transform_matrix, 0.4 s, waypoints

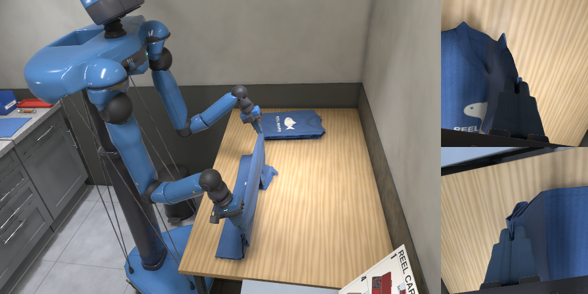R 486 -317 179, 38 0 -92, -92 0 -38, 4. L 487 309 180, 38 0 -92, 92 0 38, 3. Base. Camera 673 -1120 1096, -22 79 -57, 98 19 -11
right matrix: -0.002 -0.923 0.385 0.486 -1.000 0.000 -0.004 -0.317 0.004 -0.385 -0.923 0.179; gripper: 0.004
left matrix: -0.002 0.923 0.384 0.487 1.000 0.004 -0.003 0.309 -0.005 0.384 -0.923 0.180; gripper: 0.003
base: 0.000 0.000 0.000

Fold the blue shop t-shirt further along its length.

right matrix: -0.002 -0.944 0.329 0.512 -1.000 0.002 0.000 -0.316 -0.001 -0.329 -0.944 0.156; gripper: 0.000
left matrix: -0.001 0.945 0.327 0.513 1.000 0.002 -0.003 0.310 -0.003 0.327 -0.945 0.157; gripper: 0.000
